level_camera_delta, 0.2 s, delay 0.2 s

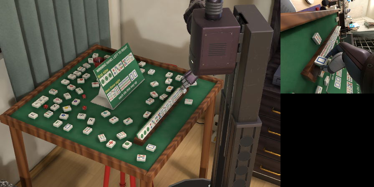R 223 1312 1953, -51 81 28, -49 0 -87, 15, tips 13 19 104, 12 55 105, 6 37 52, -9 36 47, -18 35 43. Base. Camera 1367, 0 57 82, 100 0 0

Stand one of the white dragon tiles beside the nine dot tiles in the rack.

R505487498497502495518t500485500i500517500m500499504r500499503l501499501 B500500500
